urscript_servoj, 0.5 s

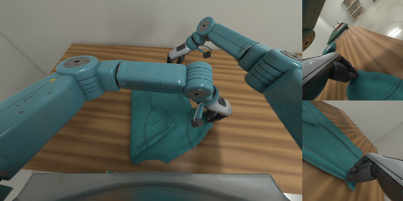R joints 88 18 -78 43 110 -69 -72, 643 -121 36, 4 -1 -100, 5 100 -1, 0, tips 15 39 126, 22 51 126, 4 49 126. L joints 86 -8 -88 94 67 -58 13, 337 -214 68, 0 -1 -100, -1 100 -1, 0, tips 12 -48 123, 21 -46 124, 3 -51 126. Torso joints 225. Base. Head 0 58. Camera 172 0 464, 53 0 -85, 0 -100 0
servoj([1.5382, 0.3205, -1.3644, 0.7432, 1.9158, -1.2101, -1.2605]) # right
rq_move(255) # right
set_thumb([0.015, 0.039, 0.126]) # right
set_index([0.022, 0.051, 0.126]) # right
set_middle([0.004, 0.049, 0.126]) # right
servoj([1.5048, -0.1358, -1.5398, 1.6407, 1.1650, -1.0115, 0.2320]) # left
rq_move(255) # left
set_thumb([0.012, -0.048, 0.123]) # left
set_index([0.021, -0.046, 0.124]) # left
set_middle([0.003, -0.051, 0.126]) # left
set_torso([0.225])
set_base([0.000, 0.000, 0.0000])
set_head([0.0008, 1.0138])

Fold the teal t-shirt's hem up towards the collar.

servoj([1.5655, 0.3247, -1.3842, 0.8120, 1.8796, -1.1967, -1.1855]) # right
set_thumb([0.020, 0.080, 0.105]) # right
set_index([0.018, 0.025, 0.112]) # right
set_middle([0.005, 0.035, 0.118]) # right
servoj([1.5754, -0.0324, -1.5037, 1.7844, 1.2215, -1.0101, 0.2697]) # left
set_thumb([0.019, -0.077, 0.106]) # left
set_index([0.018, -0.028, 0.114]) # left
set_middle([0.005, -0.039, 0.119]) # left
set_torso([0.226])
